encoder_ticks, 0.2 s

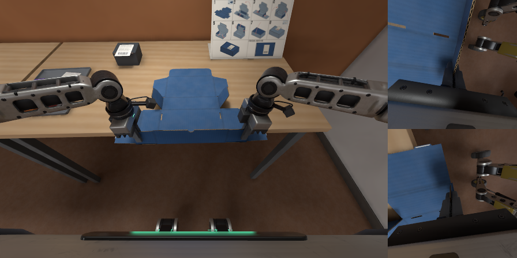R joints 71 47 -90 104 82 -79 -36, 395 -176 37, -11 8 -99, -99 -8 10, 2. L joints 71 51 -91 108 81 -77 -33, 385 192 36, -9 -10 -99, -100 0 9, 2. Torso joints 416. Base. Head 0 55. Camera 111 0 479, 58 0 -82, 0 -100 0
2859,2580,1020,3236,2979,1150,1633,2,2857,2630,1011,3274,2974,1173,1674,2,416,0,0,2048,2049,2673

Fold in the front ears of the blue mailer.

2867,2597,1002,3302,2875,1202,1493,0,2868,2664,975,3365,2847,1241,1641,0,417,0,0,2048,2049,2672
